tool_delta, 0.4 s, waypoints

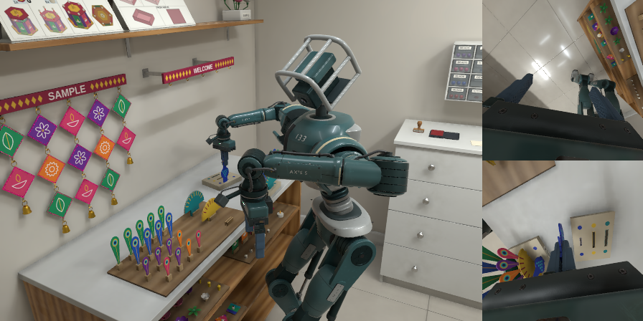R -103 716 1764, 1 100 -1, -78 1 63, 2. L 16 551 832, 0 100 0, -19 0 98, 110. Base. Camera 1632, -1 37 93, 100 3 0

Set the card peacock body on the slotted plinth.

R442554503499499504498 L500500500 B500500500
